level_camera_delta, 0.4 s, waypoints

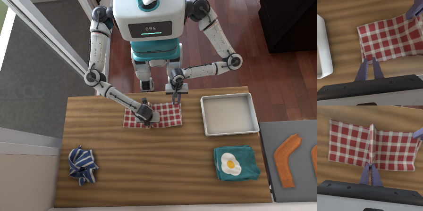R -123 1047 217, 0 100 0, 100 0 0, 8. L 40 1068 356, -1 96 -26, -100 0 0, 19. Base. Camera 1899, -7 95 30, 100 7 0

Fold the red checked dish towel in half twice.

R500500500500500500497 L500500500500500500494 B500500500
